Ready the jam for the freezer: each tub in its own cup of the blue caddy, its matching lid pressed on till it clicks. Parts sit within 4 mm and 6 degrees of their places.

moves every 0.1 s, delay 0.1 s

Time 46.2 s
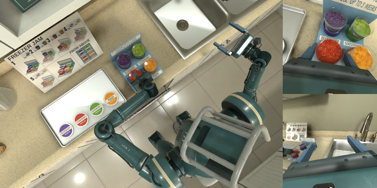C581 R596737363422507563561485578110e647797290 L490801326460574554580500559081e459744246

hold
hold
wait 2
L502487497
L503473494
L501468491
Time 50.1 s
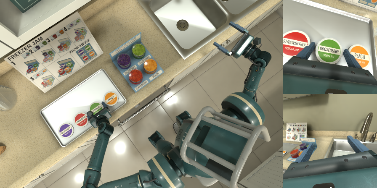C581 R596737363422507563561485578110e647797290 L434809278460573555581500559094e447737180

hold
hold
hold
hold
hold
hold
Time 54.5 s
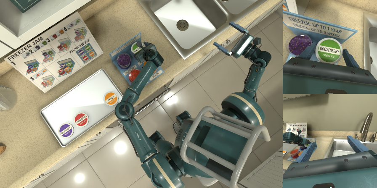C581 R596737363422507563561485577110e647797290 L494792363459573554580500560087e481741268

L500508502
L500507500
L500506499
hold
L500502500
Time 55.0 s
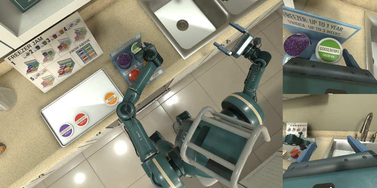C581 R596737363422507563561485578110e647797290 L495795364459573555580500560087e483743268

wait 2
L500506500
L500509500
L500512500
L500515500e502503501
L500517500
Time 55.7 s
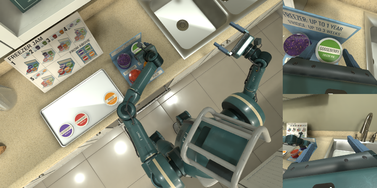C581 R596737363422507563561485577110e647797290 L495795364458572556580500560087e483743268

L500518500
hold
hold
L500509500
L500501500497500498510
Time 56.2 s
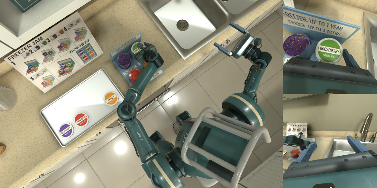C581 R596737362422507563561485577110e647797290 L495795364458571556580501560087e483743268

L500500500498500498508
L500499500
hold
hold
hold
L501488497
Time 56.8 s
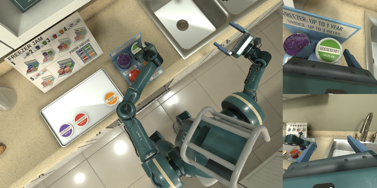C581 R596737363422507563561485578110e648797290 L495795364459573555580500560095e483742268

L501476494
L497475488
L491483482
L481492474
L472500467
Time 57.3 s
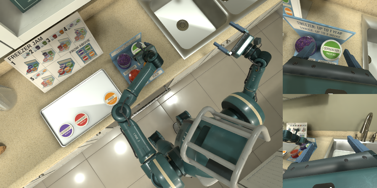C581 R596737363422507563561485578110e647797290 L493786359459573555580500560095e477737265

L467503463
L467504461
L467504460e468497461
L466505460
L466504461
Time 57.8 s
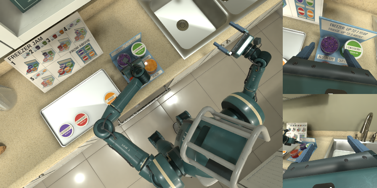C581 R596737363422507563561485578110e647797290 L477787339459573555580500560095e458736246

L466505461
L467504461
L467504460e484497452
L467504461e488495453
L466504461500500501500e491496450
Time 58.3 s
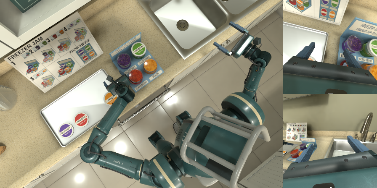C581 R596737363422507563561485578110e647797290 L458789316459573555580500560095e446736221

L466504461e495497451
L466504461e498497449
L467503461e502498451
L467503461e505496453
L467504461
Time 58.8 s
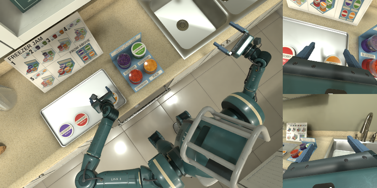C581 R596737363422507563561485578110e647797290 L440790294459573555580501559095e444734193

L467504461
L467503460
L466503460
L466503461
L466503461
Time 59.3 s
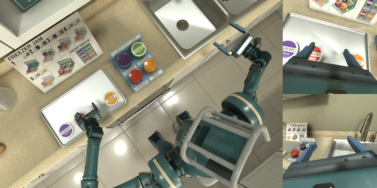C581 R596737363422507563561485578110e647797290 L421792272459573555580501559095e450733170

L467504461
L467504461
L468503462
L470503464
L477503473500500501500
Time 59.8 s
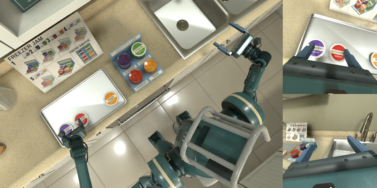C581 R596737363422507563561485578110e647797290 L403794250459573555580501560095e458731156

L485501483
L492500491
L497500497500500500500
hold
hold
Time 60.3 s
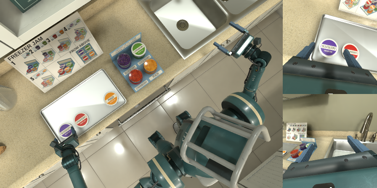C581 R596737363422507563561485578110e647797290 L396795241458572555580501560095e460731154

hold
L498512505
L494523509
L493526509
L495522507501500500500
L496517506
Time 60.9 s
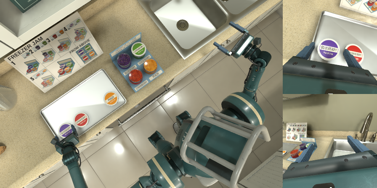C581 R596737363422507563561485578110e647797290 L394803244458573555580501559095e457732158

L497514505
L498509503
hold
hold
L500500500500500500483
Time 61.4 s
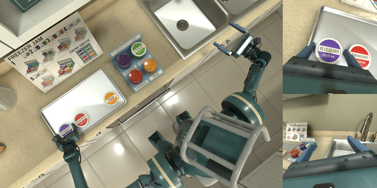C581 R596737363422507563561485578110e647797290 L392809246458572555580501559095e454734162

hold
hold
hold
hold
hold
L501488501
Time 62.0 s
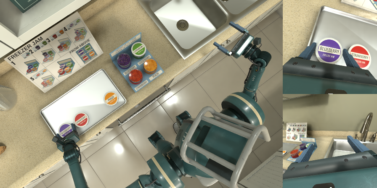C581 R596737363422507563561485578110e647797290 L392809246458572555580501559087e454734162

L503476503
L509475508
L516480516
L524488526
L532493534
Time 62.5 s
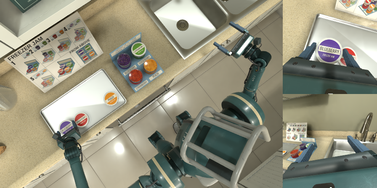C581 R596737363422507563561485578110e647797290 L397798252458572555580501560087e456732160

L536496537
L536496537e489501520
L536497537e487499523
L536496537
L536496536
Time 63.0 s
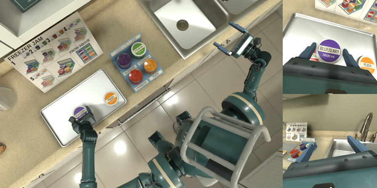C581 R596737363422507563561485578110e647797289 L417796272458572556580501559087e451733170

L536497536
L536497537
L536497537
L536496537e494502545
L536496537e496501546
